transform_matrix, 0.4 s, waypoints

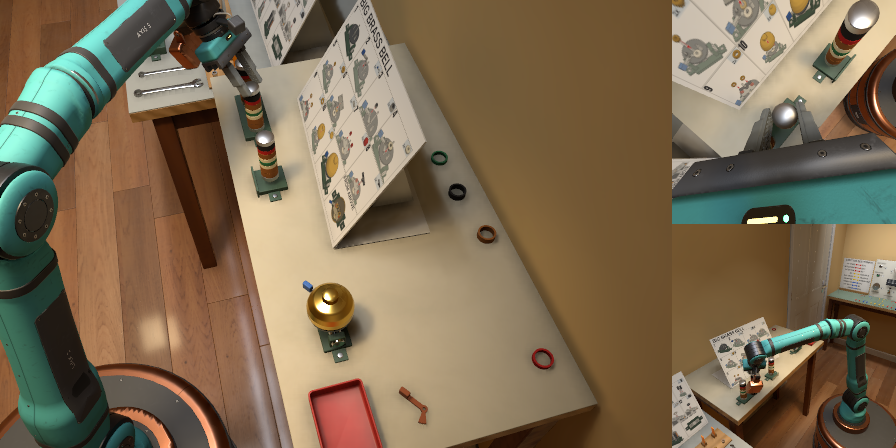R 658 339 133, 25 -43 -87, -86 -50 0, 33. Camera 266 -535 959, 33 48 -81, 82 -57 0
matrix: 0.434 -0.865 0.252 0.658 -0.750 -0.502 -0.431 0.339 0.499 -0.002 -0.867 0.133; gripper: 0.033

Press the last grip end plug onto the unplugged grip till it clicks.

matrix: 0.434 -0.865 0.252 0.658 -0.750 -0.502 -0.431 0.338 0.499 -0.001 -0.867 0.123; gripper: 0.000
